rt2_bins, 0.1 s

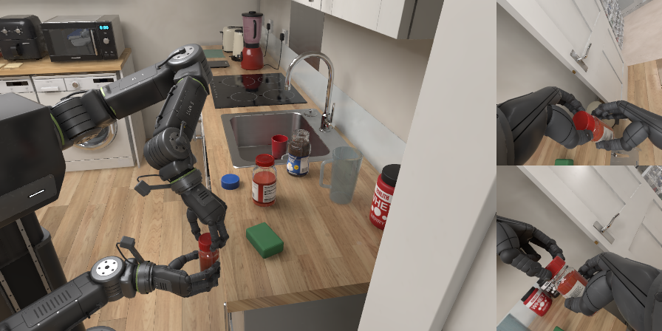R 499 199 132, 25 97 0, 97 -25 0, 36, tips 13 15 104, 17 63 105, 3 63 105, -10 63 102, -23 74 92. L 499 198 189, 0 1 -100, -100 -1 0, 30, tips 13 -18 104, 20 -60 105, 6 -62 106, -9 -36 47, -18 -35 43. Camera 875 -180 680, -50 70 -51, 81 58 0

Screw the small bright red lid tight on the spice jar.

0 128 128 128 128 128 142 189 128 128 128 128 128 128 128 128 128 128 128 128 128 128 128 128 128 128 128 128 103 206 128 128 128 128 128 128 128 128 128 128 128 128 128 128 128
